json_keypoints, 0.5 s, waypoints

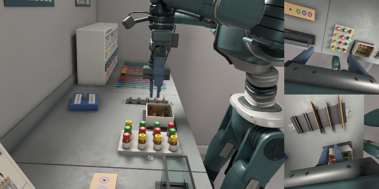R 362 -100 73, 0 0 -100, -100 0 0, 18. L 376 272 255, 0 0 -100, 0 -100 0, 110. Base. Camera 414 942 426, 0 -95 -32, -100 -2 5
{"right": {"points": [361.1, -99.5, 193.1, 380.5, -99.6, 73.2, 342.8, -99.7, 73.0]}, "left": {"points": [375.9, 272.2, 375.5, 375.9, 207.1, 255.5, 375.7, 337.1, 255.4]}, "base": [0.0, 0.0, 0.000]}

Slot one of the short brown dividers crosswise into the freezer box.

{"right": {"points": [387.8, -186.6, 186.0, 407.1, -187.1, 66.1, 369.3, -187.2, 66.0]}, "left": {"points": [375.7, 272.2, 374.9, 375.8, 207.2, 254.9, 375.6, 337.2, 254.8]}, "base": [-0.3, 0.1, 0.000]}
